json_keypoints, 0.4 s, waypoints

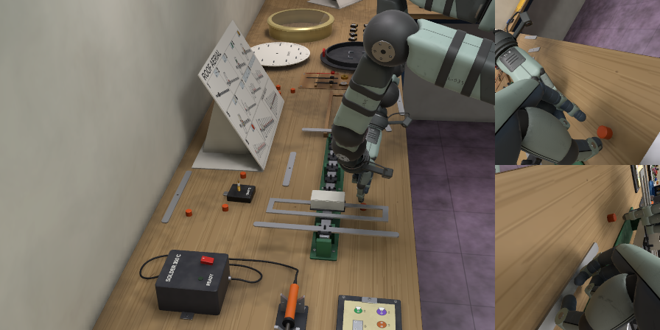R 397 -217 804, 34 -9 -94, 1 100 -10, 7, tips 14 25 91, 15 53 92, 5 36 63, -8 34 56. L 384 -50 844, 1 0 -100, 24 97 0, 14, tips 12 -21 104, 13 -58 105, 5 -36 62, -9 -34 55. Base. Camera 371 1168 1638, 19 -84 -51, -98 -20 -5
{"right": {"points": [356.4, -206.2, 916.1, 396.7, -230.9, 805.0, 397.0, -203.9, 802.4], "thumb": [14.5, 25.1, 90.6], "index": [14.6, 53.5, 91.7], "middle": [5.3, 36.2, 62.6], "ring": [-8.4, 33.9, 55.8]}, "left": {"points": [382.6, -50.2, 963.6, 387.5, -33.5, 843.7, 379.5, -66.1, 843.5], "thumb": [12.5, -20.8, 104.3], "index": [12.8, -57.6, 105.4], "middle": [4.8, -36.4, 62.0], "ring": [-8.8, -33.8, 55.4]}, "base": [0.0, 0.0, 0.000]}

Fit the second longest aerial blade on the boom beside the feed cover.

{"right": {"points": [342.2, -207.3, 919.0, 358.2, -233.5, 802.2, 357.8, -205.9, 799.3], "thumb": [14.4, 24.5, 90.3], "index": [13.7, 55.1, 93.2], "middle": [5.0, 36.3, 63.0], "ring": [-8.4, 33.9, 56.0]}, "left": {"points": [382.9, -50.3, 963.5, 387.7, -33.8, 843.6, 379.8, -66.1, 843.5], "thumb": [13.0, -20.5, 104.6], "index": [12.7, -57.1, 105.4], "middle": [4.7, -36.6, 62.3], "ring": [-8.8, -33.8, 55.5]}, "base": [0.0, -0.1, 0.000]}
